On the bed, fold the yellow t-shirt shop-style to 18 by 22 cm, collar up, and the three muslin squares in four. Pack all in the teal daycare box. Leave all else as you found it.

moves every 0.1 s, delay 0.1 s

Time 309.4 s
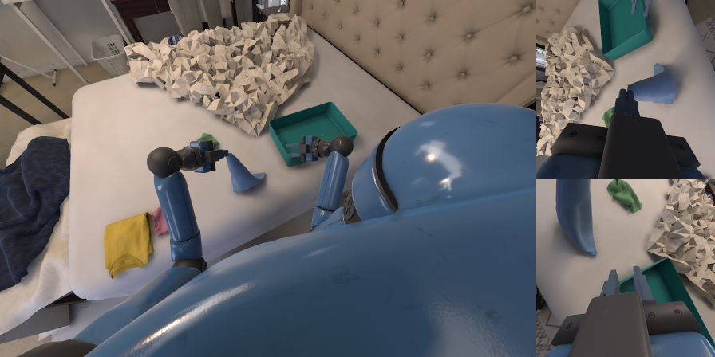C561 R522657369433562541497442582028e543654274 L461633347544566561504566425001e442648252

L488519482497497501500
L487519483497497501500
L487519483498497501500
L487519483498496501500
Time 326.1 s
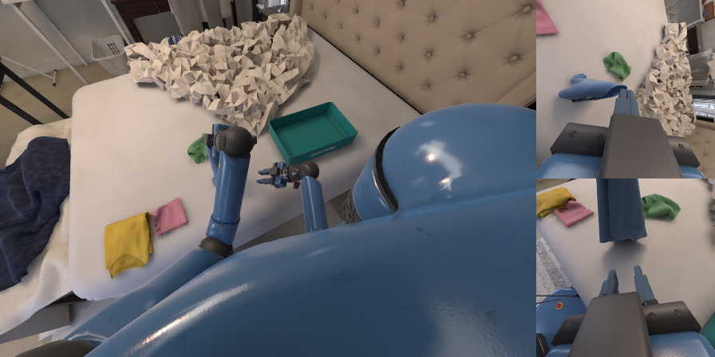C561 R490674345420557520515486598031e543653254 L450623353448564556513441580001e461641265

R499501499503497494500 L486518498500499499500
R499502499503498494500 L485516499500499498500
R500502499502498495500 L484516500500499498500
R499502499502498495500 L484515501500499498500
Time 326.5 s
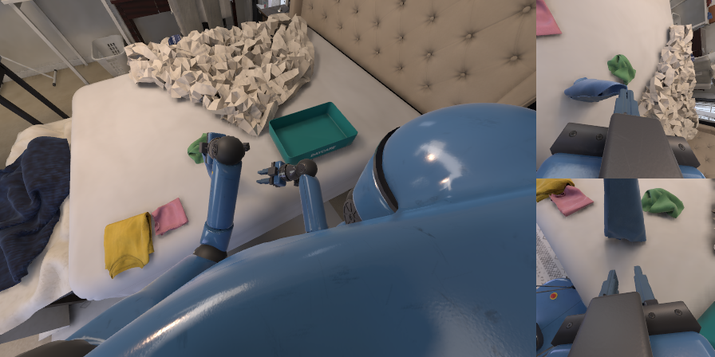C561 R490674345425563520510480598031e543653255 L443631352448565555510441580001e457644260

R499502500503498495500 L483515501500499498500
R499503500502497495500 L483515501500499497500
R499503499502497495500 L483514501500499497500
R499503499502498495500 L483514501499500497500
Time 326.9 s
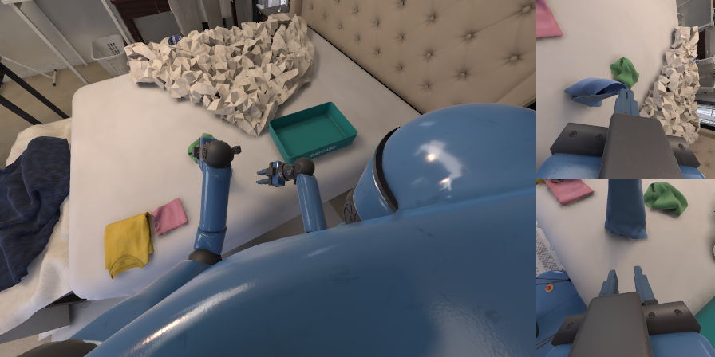C561 R489675345429568519504477597031e544653256 L436637353450567554507441580001e453646257

R498502499502498495500 L483514501499500498500
R498502499502498496500 L484515501500499498500
R498503499503498496500 L484516501500499497500
R498503499503498495500 L484516501500499497500
